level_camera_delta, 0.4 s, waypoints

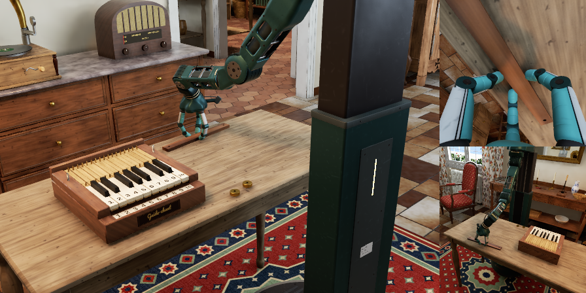R -111 664 1645, 0 100 0, -28 0 -96, 38, tips 0 -27 152, 29 16 153, -19 11 153. Base. Camera 680, -1 40 92, 100 3 0

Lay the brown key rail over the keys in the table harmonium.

R500492500500500500485t500501500i495496498m505497498
